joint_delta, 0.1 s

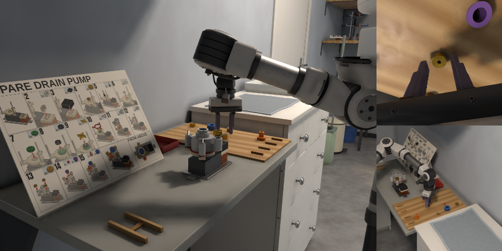R joints -17 110 97 110 73 77 -23, 606 -290 39, 0 0 -100, 92 39 0, 36. Torso joints 613. Base. Camera 419 858 363, 26 -93 -26, -96 -27 1

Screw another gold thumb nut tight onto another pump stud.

R503497510503507491471500
